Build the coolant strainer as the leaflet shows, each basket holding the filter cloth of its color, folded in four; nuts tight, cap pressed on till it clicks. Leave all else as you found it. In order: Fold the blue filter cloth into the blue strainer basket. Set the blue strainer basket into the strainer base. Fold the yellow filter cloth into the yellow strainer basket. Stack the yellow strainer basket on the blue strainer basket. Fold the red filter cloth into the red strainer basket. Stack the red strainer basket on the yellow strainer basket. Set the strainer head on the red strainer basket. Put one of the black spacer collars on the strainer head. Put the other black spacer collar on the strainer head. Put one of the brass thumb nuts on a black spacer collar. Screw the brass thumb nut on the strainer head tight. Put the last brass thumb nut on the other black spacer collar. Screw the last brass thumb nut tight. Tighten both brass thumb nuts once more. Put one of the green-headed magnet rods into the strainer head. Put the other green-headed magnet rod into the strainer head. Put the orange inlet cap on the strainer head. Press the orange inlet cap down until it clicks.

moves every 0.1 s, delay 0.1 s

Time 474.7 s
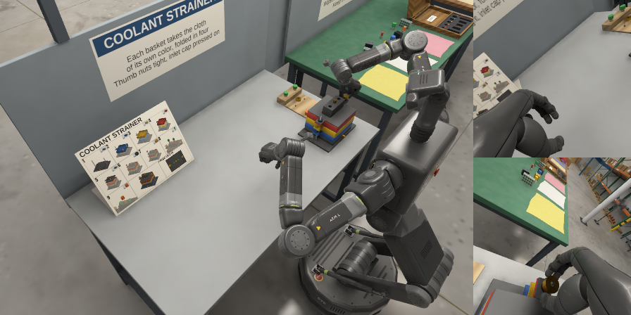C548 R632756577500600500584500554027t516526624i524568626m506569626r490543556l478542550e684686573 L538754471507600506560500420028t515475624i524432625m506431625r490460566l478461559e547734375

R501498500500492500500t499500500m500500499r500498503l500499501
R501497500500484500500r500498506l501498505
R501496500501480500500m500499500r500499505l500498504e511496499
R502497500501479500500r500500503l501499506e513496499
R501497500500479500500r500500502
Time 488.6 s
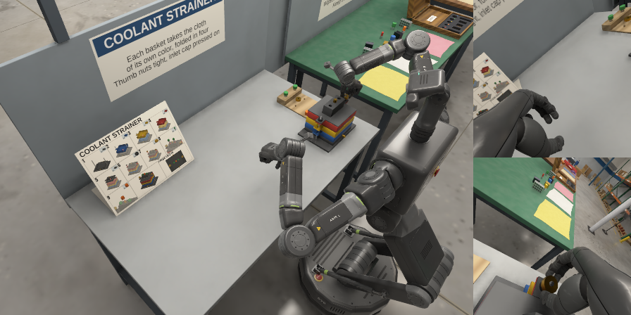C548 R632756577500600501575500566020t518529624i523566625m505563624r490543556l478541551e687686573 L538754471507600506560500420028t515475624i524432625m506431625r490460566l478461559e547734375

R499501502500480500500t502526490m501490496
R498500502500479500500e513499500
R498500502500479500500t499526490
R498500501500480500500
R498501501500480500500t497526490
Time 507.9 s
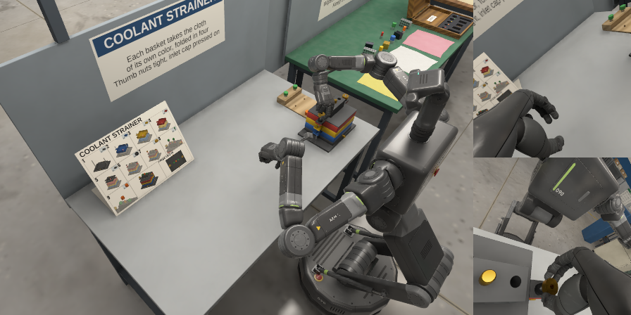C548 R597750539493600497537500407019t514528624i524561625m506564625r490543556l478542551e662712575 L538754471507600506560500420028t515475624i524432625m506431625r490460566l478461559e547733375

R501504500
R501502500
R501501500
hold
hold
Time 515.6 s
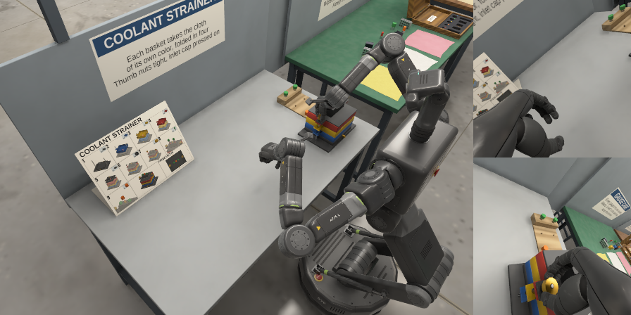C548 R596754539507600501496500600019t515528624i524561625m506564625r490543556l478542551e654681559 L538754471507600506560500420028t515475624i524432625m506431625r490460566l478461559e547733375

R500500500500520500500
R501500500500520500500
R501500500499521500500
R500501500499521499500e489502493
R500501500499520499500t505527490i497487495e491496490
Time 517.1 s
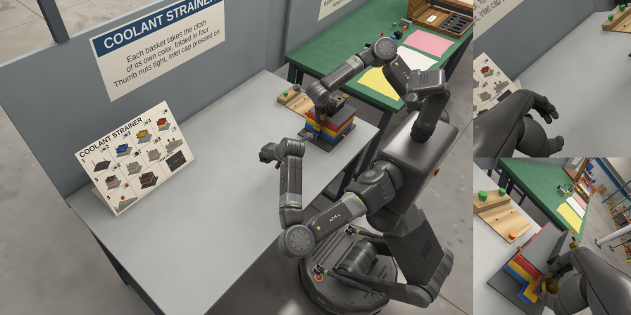C548 R596754540506600496562500578019t516529624i523562625m506564625r490543556l478542551e644681552 L538754471507600506560500420028t515475624i524432625m506431625r490460566l478461559e547733375

hold
Rt501516495i499492498m500490496
Rt500503500i500499500m500498500
Rt500499500i500501500m500501500
Rt500499500i500501500m500501500
Rt500499500i500502500m500502500
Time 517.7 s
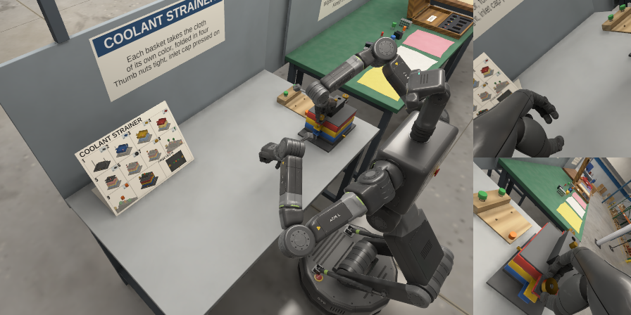C548 R596754540506600496562500578021t516527624i523563625m505565626r490543556l478542551e644681552 L538754471507600506560500420028t515475624i524432625m506431625r490460566l478461559e547733375

Rt500498500i500502500m500502500
Rt500497500i500503500m500503500
Rm500502499
R502499500500497500500t500499500
R502498500500489501500e504494498
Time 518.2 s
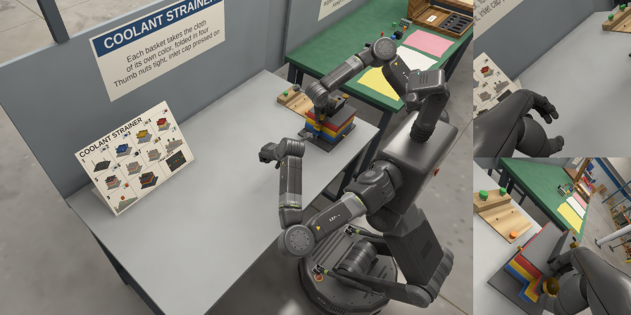C548 R596754540506600495562500578028t516524624i523566625m505568625r490543556l478542551e644682552 L538754471507600506560500420028t515475624i524432625m506431625r490460566l478461559e547733375

R502497499500483501500
R502496499501480501500
R503496499501479501500
R502496499500478502500i500501500m500500501r500499504l500499501
R502496499500479502500m501500501l501498505
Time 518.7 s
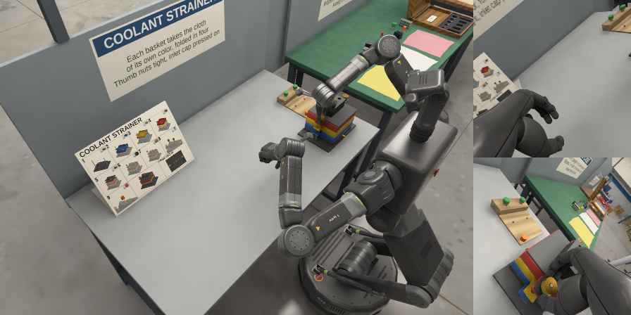C548 R596753539506600498539500592029t516524624i523567625m505569625r490543556l478542551e647679553 L538754471507600506560500420028t515475624i524432625m506431625r490460566l478461559e546734375

R502497499500479502500t499501500i500501500r500497504l500498504
R502499499501479501500r500499505l501498504
R502499499500479501500r500499505l500499504
R502499500500479502500r500501503
R502499500500480502500r500500502e515498508
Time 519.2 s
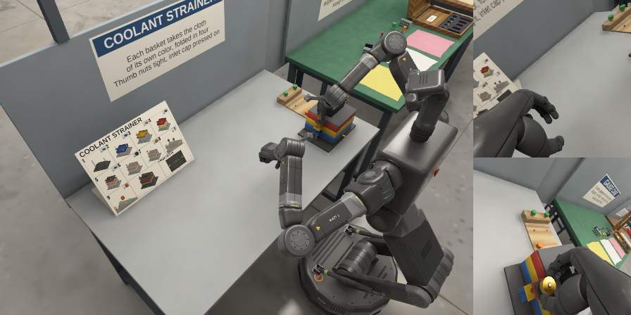C548 R596753539504600500503500600029t515525624i523568626m506569626r490540563l479539556e654678557 L538754471507600506560500420028t515475624i524432625m506431625r490460566l478461559e546734375

R502500500500480502500
R501499500500479501500l501500501
R501499501499479501500r500500501
R502499501499479502500
R502500501499479502500e520505512
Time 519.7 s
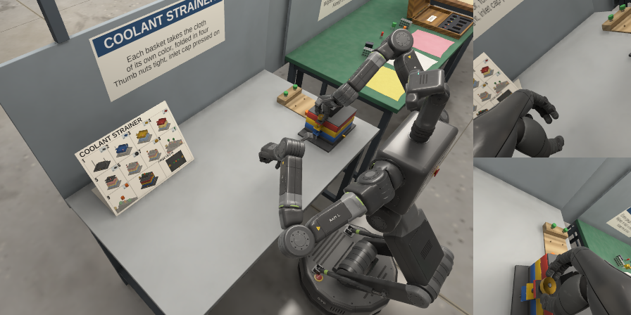C548 R596752539501600501468500595029t515525624i523568626m506569626r490540565l479539559e662678562 L538754471507600506560500420028t515475624i524432625m506431625r490460566l478461559e547733375

R502500500500479501500
R501499500500479500500
R501500500500479500500
R501499501500479500500
R501499501500480500500e520507510
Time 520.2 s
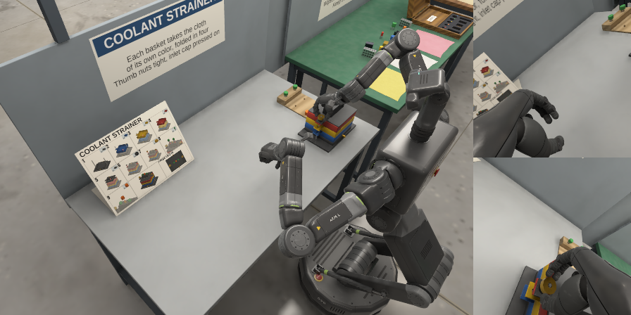C548 R597753539500600500437500577029t515525624i523568626m506569626r490540566l479539559e672681568 L538754471507600506560500420028t515475624i524432625m506431625r490460566l478461559e547733375

R501499501500480500500
R501499501500479501500
R502499500499479501500
R502500500499479500500e518509507
R502500501500479500500
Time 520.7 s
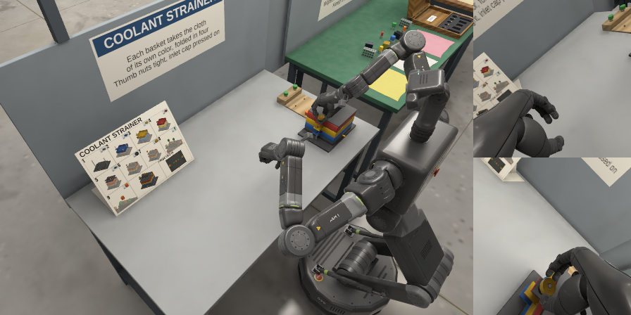C548 R597753539500600500413499550029t515525624i523568626m506569626r490540566l479539559e681686572 L538754471507600506560500420028t515475624i524432625m506431625r490460566l478461559e547733375

R501499501500479500500
R501499501500479500500
R501499501500479500500
R501500501500479500500
R501499500500479500500
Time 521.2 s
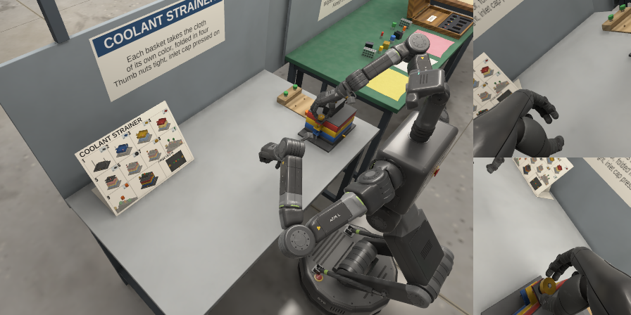C548 R597753539500600500401500516029t515525624i523568626m506569626r490540566l479539559e688691575 L538754471507600506560500420028t515475624i524432625m506431625r490460566l478461559e547733375

R501499500500479501500e507508503
R501500500500479500500
R501500501500479500500
R501499501500479500500
R501499501500479500500
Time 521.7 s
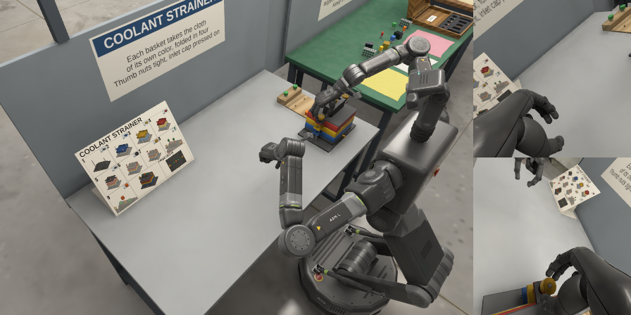C548 R597753539500600500402500481029t515525624i523568626m506569626r490540566l479539559e691696577 L538754471507600506560500420028t515475624i524432625m506431625r490460566l478461559e547733375

R501499501500479500500
R501500500500479500500
R501499500500479500500
R501500500500479500500e490510502
R501499500500479500500
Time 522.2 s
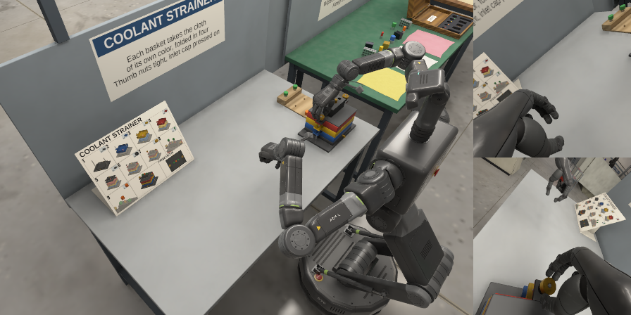C548 R597753539500600500415500447029t515525624i523568626m506569626r490540566l479539559e689702579 L538754471507600506560500420028t515475624i524432625m506431625r490460566l478461559e547733375

R501500500500479500500
R501500500500478500500
R500499501500479501500
R500499501500479501500e485505500
R501499500500479500500
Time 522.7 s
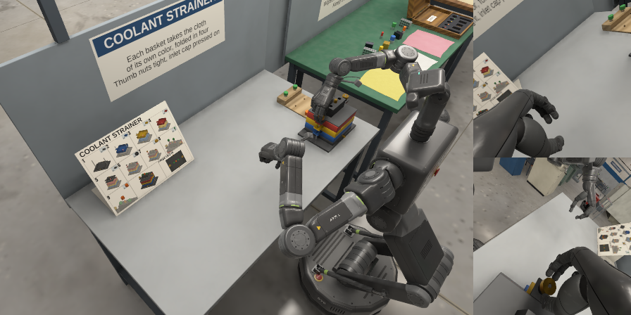C548 R597753539500600500439500421029t515525624i523568626m506569626r490540566l479539559e683707580 L538754471507600506560500420028t515475624i524432625m506431625r490460566l478461559e547733375

R501499500500479500500
R501499500500479500500
R501500500500479500500
R501499500500479500500
R501500500500479500500e480500495
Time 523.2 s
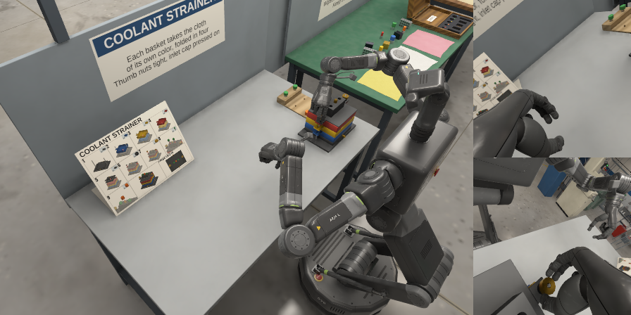C548 R597753539499600500468500405029t515525624i523568626m506569626r490540566l479539559e675710579 L538754471507600506560500420028t515475624i524432625m506431625r490460566l478461559e547733375

R501499500501479500500 Le500501500
R501499500501479500500
R502500500500479500500
R501499500500479500500
R501500500500479500500e481500493
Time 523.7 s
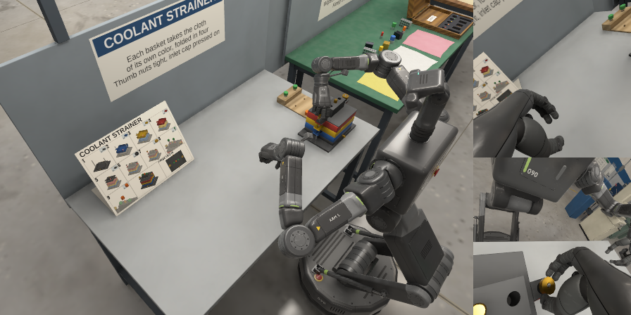C548 R596753539499600500507500400029t515525624i523568626m506569626r490540566l479539559e666711577 L538754471507600506560500420028t515475624i524432625m506431625r490460566l478461559e547734375

R501501500501479500500
R502502500501482500500i500499500m500499500
R502504500t501509498i500495499m500495498r500500499l500500499
R501503500500497500500t500501500i500499500m500499500r499500500l500500501
Rt501510498i500495499m500495498r500500499l500500499
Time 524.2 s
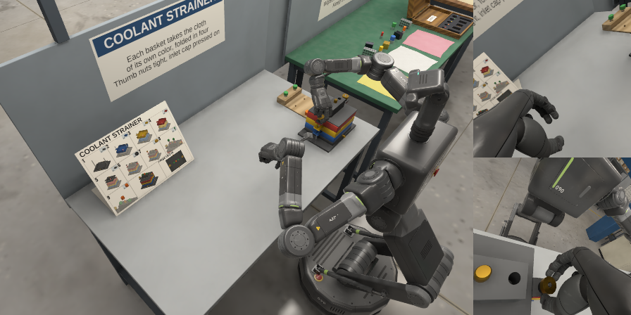C548 R596754539499600500537500407027t515526624i523567625m506568625r490540566l479539559e658712574 L538754471507600506560500420028t515475624i524432625m506431625r490460566l478461559e547734375

R502500500t502516496i499492498m500493498r500500497l500500498
R502500500t502520494i499490497m499491497l501500497
Rt503524492i498488496m499490496r500500497
Rt503524491i498487496r500500497l501501497
Rt504526491i498486496m500489496
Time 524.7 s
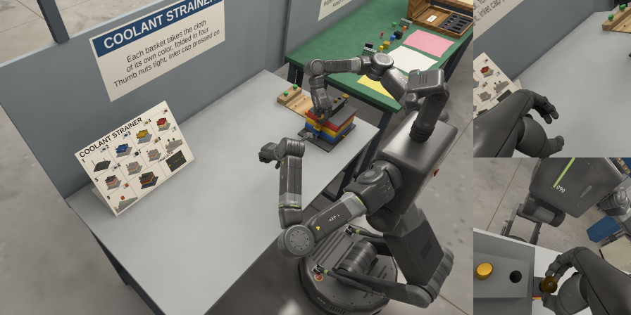C548 R596754539500600500537500407021t514529623i523565625m506564624r490540563l479539557e658712574 L538754471507600506560500420028t515475624i524432625m506431625r490460566l478461559e547734375

Rr500500497l500500498
Rr500500497l500500498
hold
hold
R502500500500508500500r500501498l500501499
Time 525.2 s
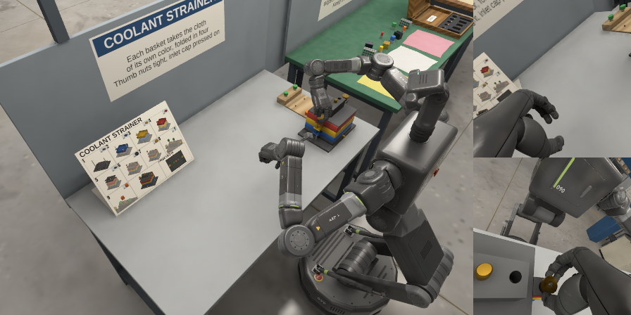C548 R596754539500600500537500407020t514529624i523565625m506563624r490540558l479540553e658712574 L538754471507600506560500420028t515475624i524432625m506431625r490460566l478461559e547734375

R502500500500515500500
R502500500500520500500e516496506
R502500500500520500500r499501499l500501499
R502500500500521500500
R502500500499521500500
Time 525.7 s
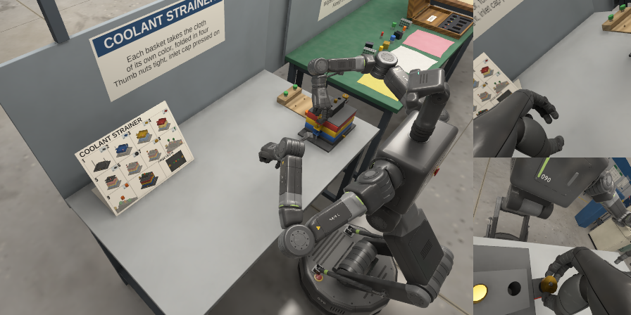C548 R596754539500600500514500401020t514529624i523565625m506563624r490541557l478541552e664711576 L538754471507600506560500420028t515475624i524432625m506431625r490460566l478461559e547733375

R502499500499521500500t505526491r500502499
R502500500500520501500
R502500499500520501500e518494504
R502500499500520500500
R502500499500520500500
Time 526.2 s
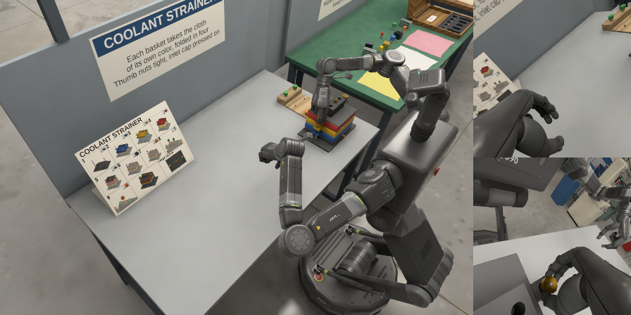C548 R596754539500600500480500402020t514529624i523565625m506563624r490543556l478541551e673711579 L538754471507600506560500420028t515475624i524432625m506431625r490460566l478461559e547733375

R502500499500521500500
R502500499500521501500
R502500499500520500500
R502500499500520500500t506527490
R502500499500520500500
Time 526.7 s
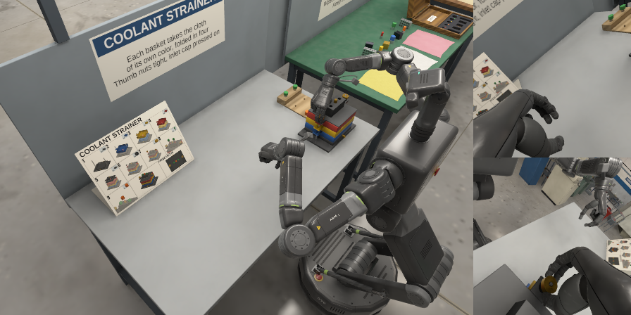C548 R596754539500600500447500415020t514529624i523565625m506563624r490543556l478541551e681709580 L538754471507600506560500420028t515475624i524432625m506431625r490460566l478461559e547733375

R502500499500521501500e515489499
R502500498500521500500
R502500498500520500500
R502500498500519500500
R501500498500513500500
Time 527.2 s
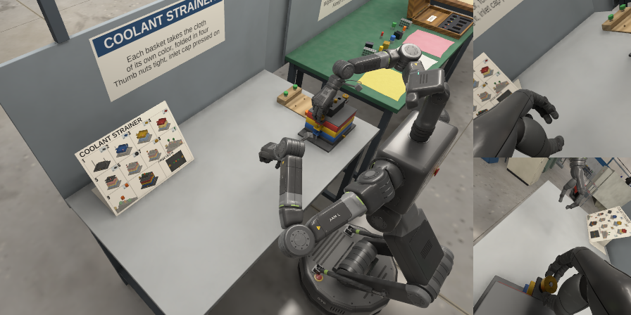C548 R597754540500600500422500438020t515529624i523565625m506563624r490543556l478541551e688704580 L538754471507600506560500420028t515475624i524432625m506431625r490460566l478461559e547734375

hold
hold
hold
R501500498500507500500
R501500498500515500500
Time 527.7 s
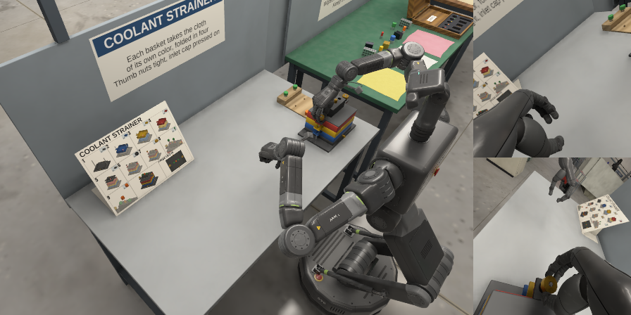C548 R597754540500600500415500448020t515529624i523565625m506563624r490543556l478541551e689703579 L538754471507600506560500420028t515475624i524432625m506431625r490460566l478461559e547734375

R501500498500520500500e506484496
R501500498500521500500
R501500498500520500500
R501500498500520500500
R501500498500520500500
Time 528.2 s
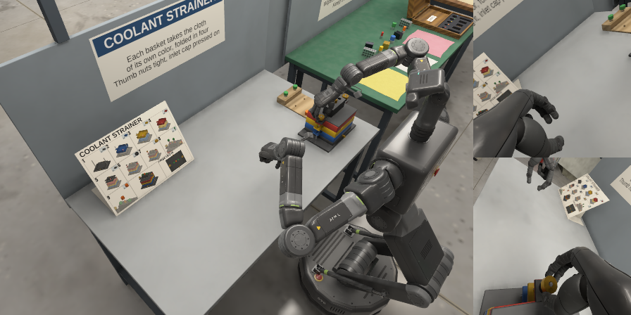C548 R597755540500600500403500475020t515529624i523565625m506563624r490543556l478541551e691697577 L538754471507600506560500420028t515475624i524432625m506431625r490460566l478461559e547734375

R501500498501521500500
R501500498501521500500
R500499498500521500500e491486494
R500500498500521500500
R500500499500520500500
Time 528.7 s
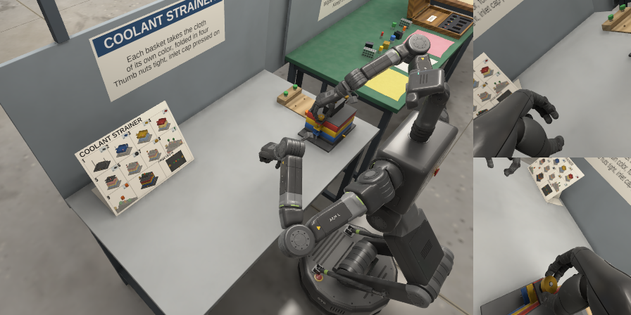C548 R597755539500600500401500510020t515529624i523565625m506563624r490543556l478541551e689691575 L538754471507600506560500420028t515475624i524432625m506431625r490460566l478461559e547734375

R500500499501520500500
R500500499501520500500
R500500498500521500500
R500500499500521500500e482488492
R500500499500521500500
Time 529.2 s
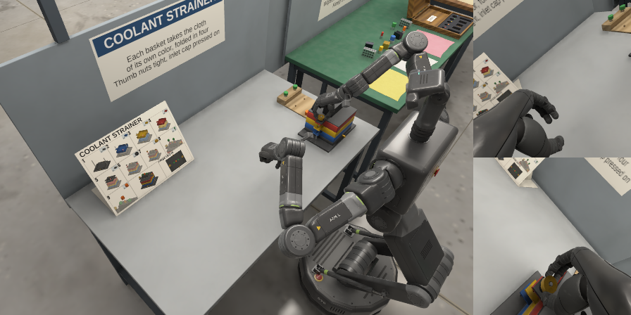C548 R597755539500600500410500543020t515529624i523565625m506563624r490543556l478541551e683687573 L538754471507600506560500420028t515475624i524432625m506431625r490460566l478461559e547734375

R500500499501520500500
R499500499501520500500
R499500499500519500500
R499499499500513500500
hold
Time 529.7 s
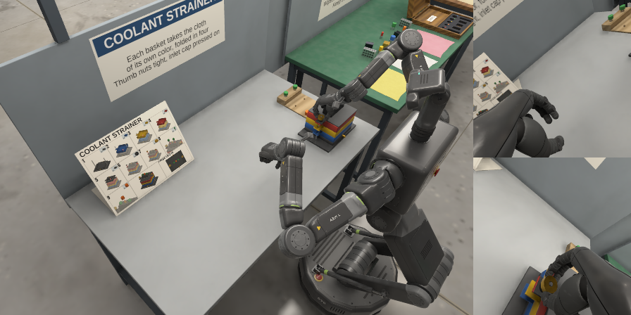C548 R597755539499600500430500571020t515529624i523565625m506563624r490543556l478541551e674682569 L538754471507600506560500420028t515475624i524432625m506431625r490460566l478461559e547734375

hold
hold
R499500499500508500500
R499500499500515500500e484492490
R499500499500520500500
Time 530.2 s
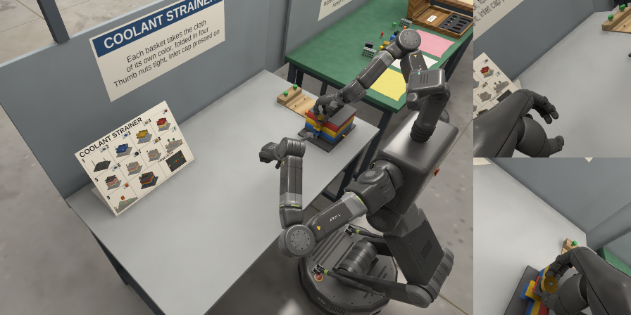C548 R597755539500600500436500577020t515529624i523565625m506563624r490543556l478541551e672682568 L538754471507600506560500420028t515475624i524432625m506431625r490460566l478461559e547734375

R499500499500520500500
R499500500500521500500
R499500500500520500500
R499500500500521500500
R499500500500521500500
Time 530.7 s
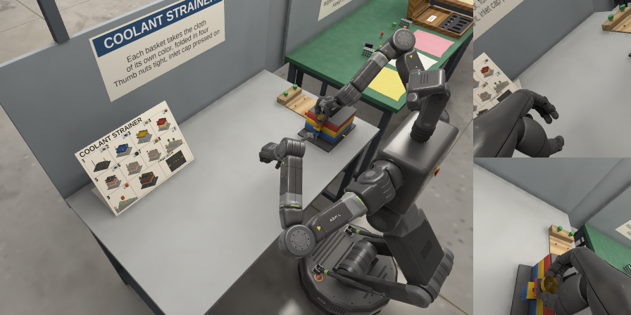C548 R597755539500600500465500594020t515529624i523565625m506563624r490543556l478541551e663679563 L538754471507600506560500420028t515475624i524432625m506431625r490460566l478461559e547733375

R499500500500521500500e482496487
R499500500500520500500
R499500500500520500500
R500500500500521500500
R500500500500521500500
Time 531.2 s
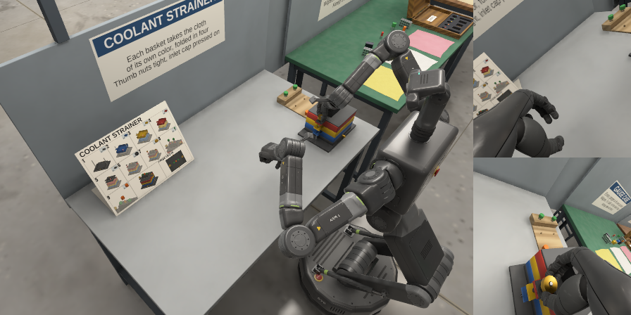C548 R597755539499600500499500600020t515529624i523565625m506563624r490543556l478541551e656678558 L538754471507600506560500420028t515475624i524432625m506431625r490460566l478461559e547734375

R499500501500520500500
R499500501500520500500i498485495m500491497
R500500501500521500500
R500500501500521500500
R500500501500521500500
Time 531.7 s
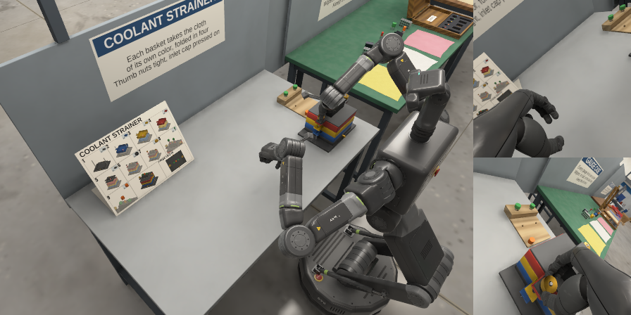C548 R597755539499600500530500595020t515529624i523565625m506564625r490543556l478541551e650679555 L538754471507600506560500420028t515475624i524432625m506431625r490460566l478461559e547734375

R500500501500520500500e490502493
R500500502500519500500
R500500502500513500500
hold
hold
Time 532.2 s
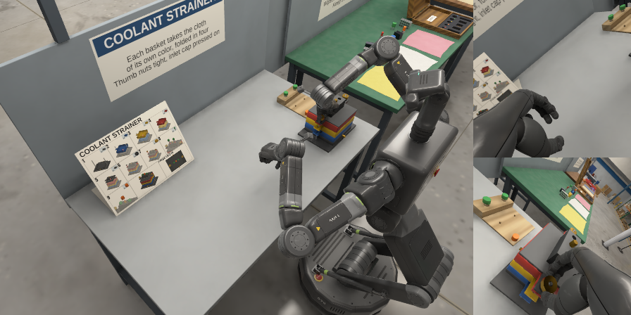C548 R597755539500600500561500579020t515529624i523565625m506564625r490543556l478541551e646680552 L538754471507600506560500420028t515475624i524432625m506431625r490460566l478461559e546734375

hold
hold
hold
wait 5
Rt504524492i498487496
Rt502511497i499494498m500496498
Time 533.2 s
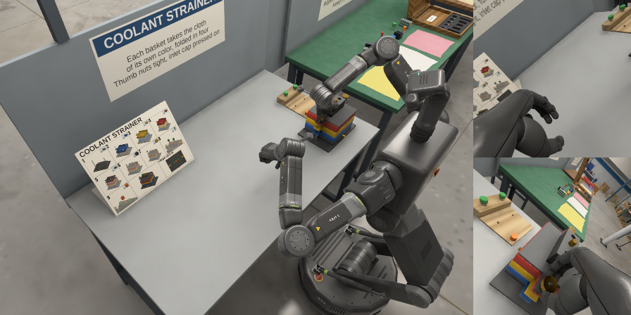C548 R597755539499600500562500579020t515529624i523565625m506563625r490543556l478541551e646680552 L538754471507600506560500420028t515475624i524432625m506431625r490460566l478461559e546734375

Rt500499500i500501500m500501500
hold
Rt500499500i500502500m500502500
Rt500499500i500502500m500502500
Rt501498500i500503500m500503500
R501499501500494500500i500502500m500503500
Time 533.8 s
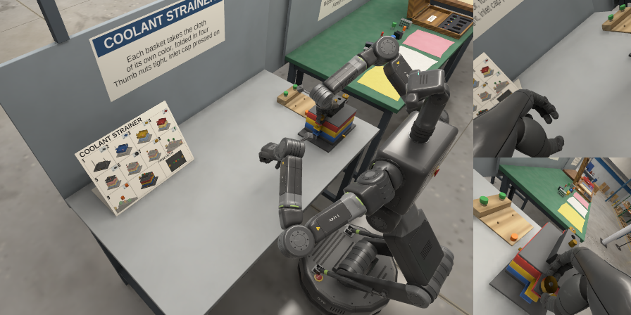C548 R597755539500600500562500578025t515526624i523568625m506565625r490543556l478541551e646680552 L538754471507600506560500420028t515475624i524432625m506431625r490460566l478461559e546734375

R501497501500486500500i500501500m500504501
R501496501500481500500i500499500
R501496501500479500500i500499500
R501496500500479500500
R501496500499478500500m501502500
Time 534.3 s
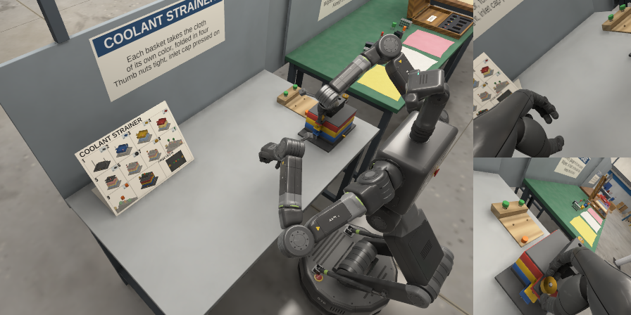C548 R597754539500600501540500592029t516525624i523568625m506568625r490543556l478541551e648679554 L538754471507600506560500420028t515475624i524432625m506431625r490460566l478461559e546734375

R501497500500479500500m501500500r500499502l500499501e512494505
R501498500500479500500m500499500r500497503l501498503
R502499499500479500500r500499505l501498505
R502499499500479500500t499500500m499500500r500497505
R501499500500479501500r500499506
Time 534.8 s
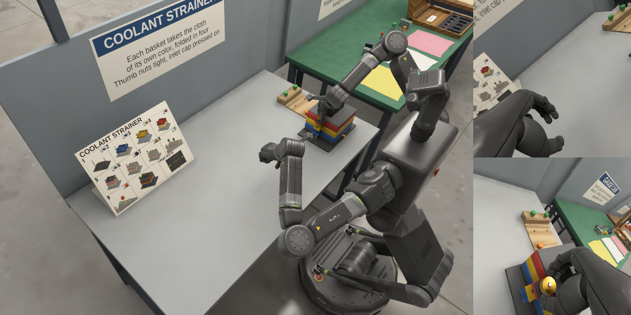C548 R597753539500600500505500600029t516524624i523568625m506568625r490541560l479539555e654677557 L538754471507600506560500420028t515475624i524432625m506431625r490460566l478461559e547734375

R501499501500479501500r500499505l500500502
R502499501500479500500
R502499500500479500500l500500502e516501509
R501499500500479500500
R501500500500479500500i501500500l500500502
